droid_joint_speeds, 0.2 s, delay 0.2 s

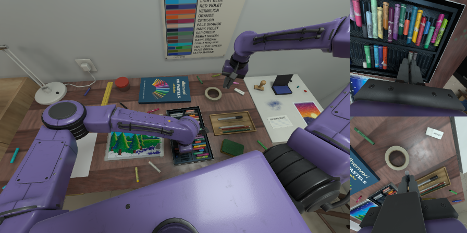R joints 152 47 5 104 -36 -67 66, 475 -398 142, 0 0 -100, -52 -85 0, 9. L joints 84 -1 75 108 -73 -93 -140, 268 -103 27, 0 0 -100, -99 14 0, 9. Torso joints 689. Base. Head -17 61. Camera 113 -19 637, 47 -14 -87, -29 -96 0

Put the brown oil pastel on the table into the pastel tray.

[0.00, 0.00, 0.00, 0.00, 0.00, 0.00, 0.00, 1.00, 0.00, 0.01, 0.00, 0.01, 0.00, 0.00, 0.00, 0.74, 0.000, 0.000, 0.000, 0.00, 0.00, 0.00]
